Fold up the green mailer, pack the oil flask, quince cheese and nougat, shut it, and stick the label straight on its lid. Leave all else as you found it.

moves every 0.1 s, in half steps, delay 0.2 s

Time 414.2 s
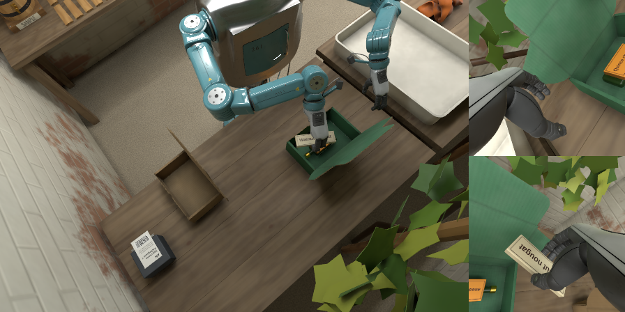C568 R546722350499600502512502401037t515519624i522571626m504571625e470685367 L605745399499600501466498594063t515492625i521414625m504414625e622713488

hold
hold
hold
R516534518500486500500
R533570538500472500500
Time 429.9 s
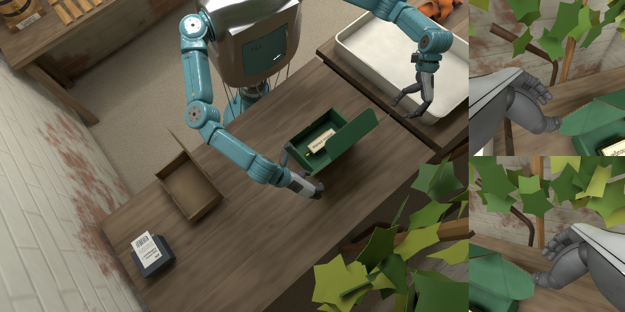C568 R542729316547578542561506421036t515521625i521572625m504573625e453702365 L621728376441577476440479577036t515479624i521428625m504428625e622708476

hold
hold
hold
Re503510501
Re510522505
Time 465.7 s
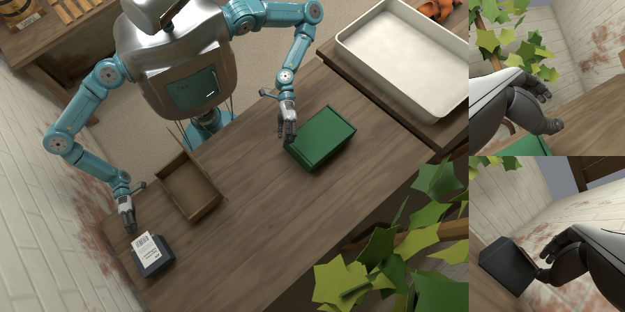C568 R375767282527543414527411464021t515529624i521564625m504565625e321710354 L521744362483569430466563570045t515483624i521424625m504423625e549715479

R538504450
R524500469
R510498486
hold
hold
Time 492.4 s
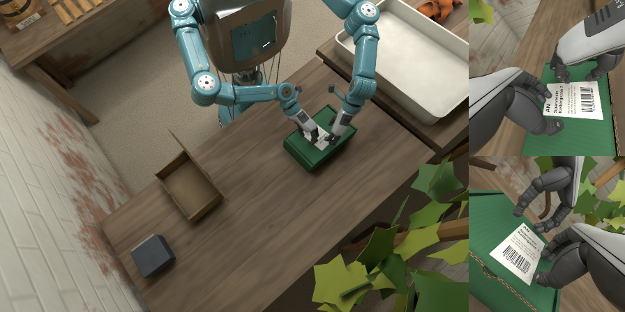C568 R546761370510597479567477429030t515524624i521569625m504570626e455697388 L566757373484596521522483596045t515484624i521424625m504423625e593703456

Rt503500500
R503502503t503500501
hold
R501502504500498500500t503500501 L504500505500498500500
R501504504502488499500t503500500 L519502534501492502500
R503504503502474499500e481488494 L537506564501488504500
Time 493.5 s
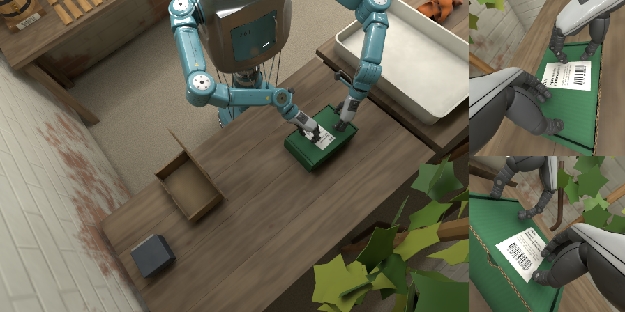C568 R547762371516597484582478447029t516525624i521569625m504570626e451695387 L576760388479596520512483598045t515484624i521424625m504423625e605705471

R503504501t501498500
R505504503 Lm499498502
R506504504t500497500 Lm499497503
R506504504
R506504504 Lm499496503
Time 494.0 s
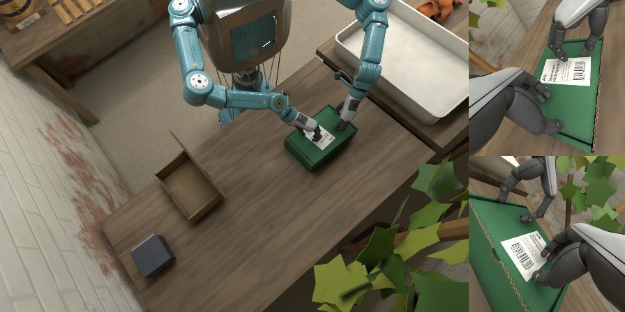C568 R547762372519597486588477457030t515524624i521569625m504570626e449693386 L576761388479596518512484598044t515484624i521424625m505425623e606706473

R505504503t502499501 L501514504
R505504503t503499501 Lm499495503
R505504503
Rt505500501 Lm499494504
hold
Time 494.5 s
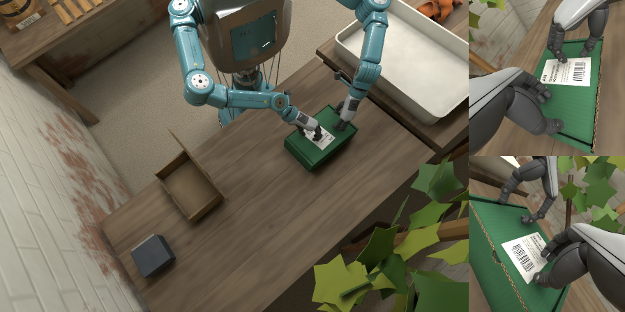C568 R548761372518597486588477457031t513523624i521569625m504570626e450694387 L576761388479596518512484598044t515483625i521424625m504425624e606706473

Lm499493503
Rt506501500 Lm499492503
hold
R503504503t507501500 Lm499491503
Rt507502500
R505502503 Lm499490503
Rt508502500
Lm499489503
Rt508502499
Rt508503499 Lm500488503
hold
Rt508503500
Rt509503500 Lm499487502
R501500502t509504500
R497500497 L501514502m499487502
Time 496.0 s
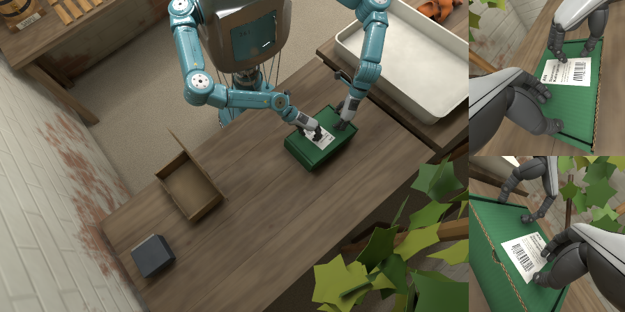C568 R548761372518597486588477457031t514523624i521569625m504570626e450694387 L576761389479596518512484598044t515483625i521424625m505425625e606706473

R497494497e493488498 L499498498504498501500m499487503
R496490495504500499500 L496482495504494499500m499487503
R492488490516504499500t501501500 L489480487503490495500
R487490481529506499500t495498500 L484486478502488493500m500503499
R487490479535506499500t493498500 L482494476501486491500m500509498
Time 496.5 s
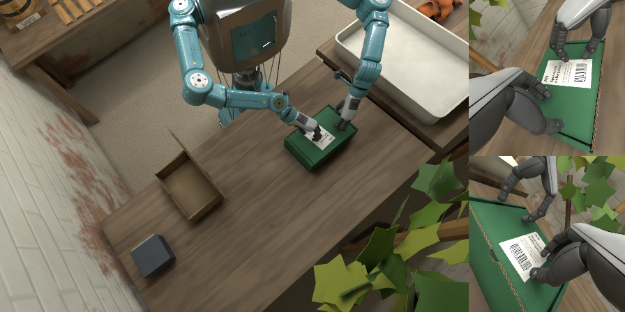C568 R547760371519598489588478457028t522527624i521569625m504570626e449692386 L575759388479596519508483598050t515483625i521424625m504413628e606705473

R491490478535508499500 L484500476501484491500m501510498
R491492478535508497500 L484502476499484492500e486490475
R491494478535508497500e491520499 L484502476499484492500
R489498478535508497500e482550497 L482502476499486492500m500502500
R487500481535506499500e488554502 L484500476499486492500
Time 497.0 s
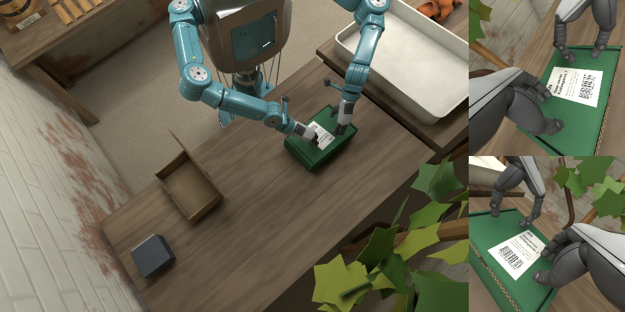C568 R544758367520596518584492446030t516525624i521569625m504570626e449684386 L571758382484597517494482598046t515484624i521424625m504422625e602703467

R487504481535506499500e497548505 L484504478501484491500
R487504481535506497500 L485508480501484491500
R487512481535506497500 L487518485500490494500
R489516480533506498500 L492520490
R494526489525504498500 L496520495500498500500
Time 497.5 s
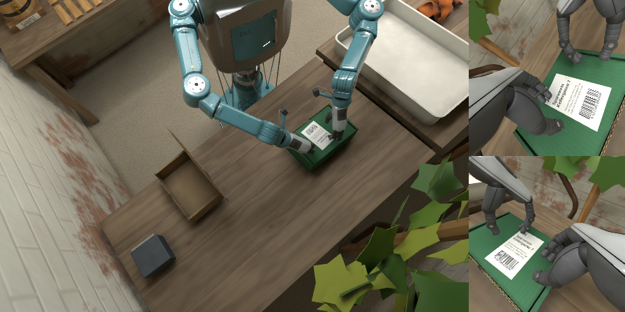C568 R541758362524585546581509441030t515525624i521569625m504570626e447696387 L567759376489598516479482596045t515484624i521424625m504423625e596702459

R496530495513502500500 L496516501
R497522499504502501500 L480516521m500498501
L461516542m500497501
L450516554i500499500
Rm499503502 L449516557
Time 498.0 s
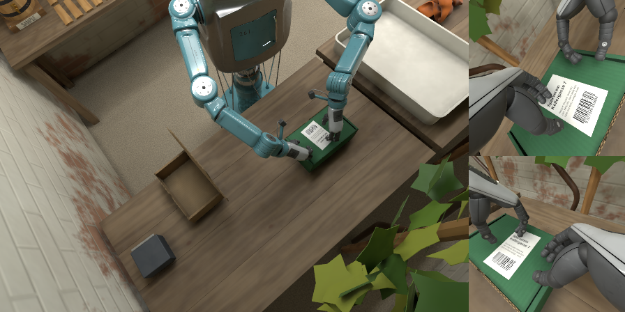C568 R540761360528577558579516441028t515525624i521569625m505567624e453704389 L564761377490599514477484596044t515484625i521424625m504424625e595703459

Rm499504502 L450516558m500498501
Rm498504503 L450516552e507504508
Rm498505503 L455514523e491504490
L465514490
Rm498506503 L495512466m500498502
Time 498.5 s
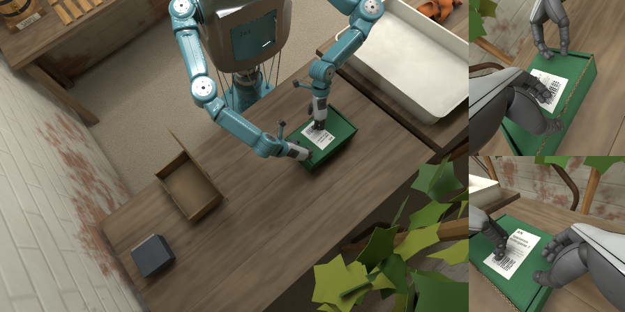C568 R540761360528577558579516441028t515525624i521569625m505567624e452704389 L551762390490599513477485596045t515483625i521423625m504423624e598705463

L527510453
Rm498506503 L548510448m500494503
L552510447i500495501m500492503
Rm498507504 L552510447m500491503
L548510448i500494501m500490503
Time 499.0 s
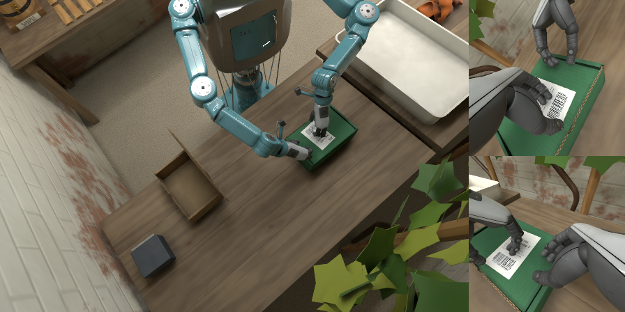C568 R540761360528577558579516441029t515525624i521569625m504568624e452704389 L554762380490598515477483596041t515483625i521427625m504428624e594705458

L521512455i500494501m500489503
L488512468i501493501m500488503
Rm498508503 L465514501i501493501m500487502e489500491
R496520501 L454516532m500488502e509502508
Rm497509503 L449518550m500491502
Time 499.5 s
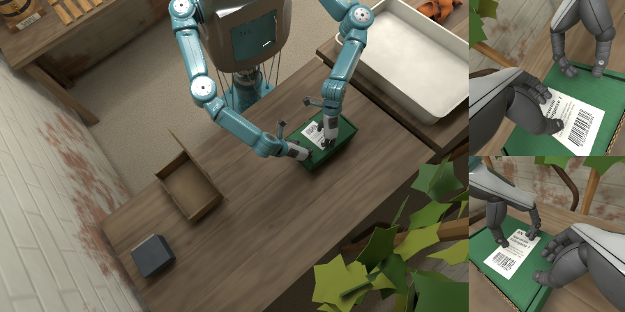C568 R540760360528577558579516441028t515525624i521569625m504568625e452704389 L559761369490598514477484596044t515483625i521423626m504425625e588704452

L446520555i500502500
Rm497510503 L447520557i499504500m501500502
L453520555m501503502
Rm498511503 L468520538i500503499m502505501
Rm498511504 Li500501499m501507501
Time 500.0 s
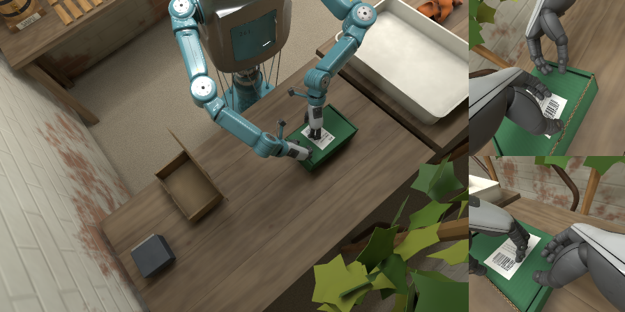C568 R540760360528577558579516441028t515525624i521569625m504567625e452704389 L546761381491599512477486596051t515484624i521421626m503414626e591705455

Rm498511504 Lm501507501
Lm501507501
Rm498512504 L499518511m501507500
L509518522
Rm498513504 L522516535m500503500
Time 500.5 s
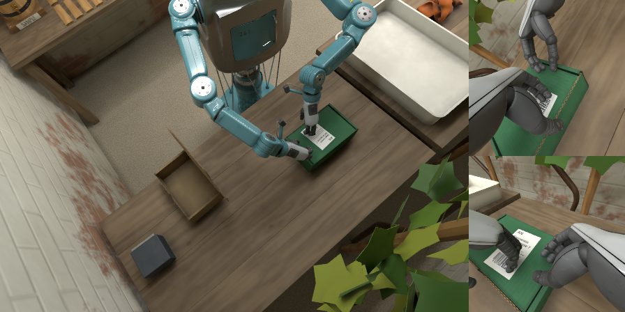C568 R540760360528577558579516441029t515525624i521569625m504568625e452704389 L544761384490599513477485596046t515484624i521423625m505421626e591706456

L530514541m499501501
L527512538e528498527
Rm498513504 L501512510m499498501e503498501
L474512479m499497501e474502473
Rm498514504 L453512460i500499501m499495501e455504458
